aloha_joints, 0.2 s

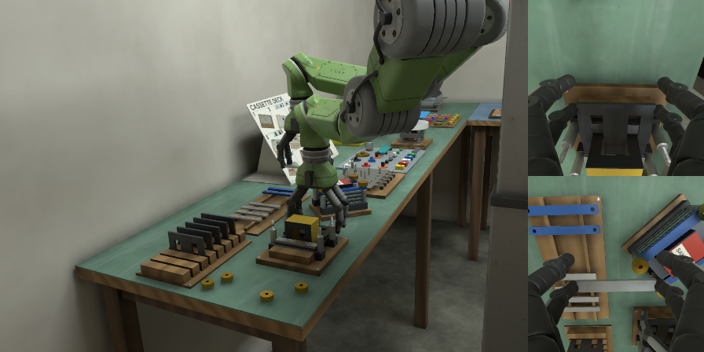R joints 3 -29 64 66 135 127 -49, 433 -217 129, 0 0 -100, -100 -1 0, 90, tips 18 -53 146, 18 53 146, -18 54 147, -18 -54 147. L joints -45 -34 65 55 32 -104 78, 312 -33 44, 0 0 -100, -100 0 0, 90, tips 18 53 147, 18 -53 147, -18 -53 146, -18 54 147. Torso joints 832. Base. Camera -119 898 464, 50 -82 -28, -86 -50 -7
[-0.786, -0.597, 1.143, 0.953, 0.562, -1.808, 1.355, 0.71, 0.018, 0.053, 0.147, 0.018, -0.053, 0.147, -0.018, -0.053, 0.146, -0.018, 0.054, 0.147, 0.053, -0.499, 1.118, 1.158, 2.352, 2.221, -0.850, 0.71, 0.018, -0.053, 0.146, 0.018, 0.053, 0.146, -0.018, 0.054, 0.147, -0.018, -0.054, 0.147, 0.832, 0.000, 0.000, 0.000]

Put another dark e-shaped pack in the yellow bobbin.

[-0.761, -0.633, 1.152, 0.981, 0.560, -1.809, 1.329, 0.72, 0.018, 0.054, 0.147, 0.018, -0.053, 0.147, -0.018, -0.042, 0.147, -0.018, 0.040, 0.147, 0.054, -0.498, 1.118, 1.157, 2.352, 2.221, -0.851, 0.72, 0.018, -0.053, 0.147, 0.018, 0.053, 0.146, -0.018, 0.044, 0.147, -0.018, -0.044, 0.147, 0.832, 0.000, 0.000, 0.000]
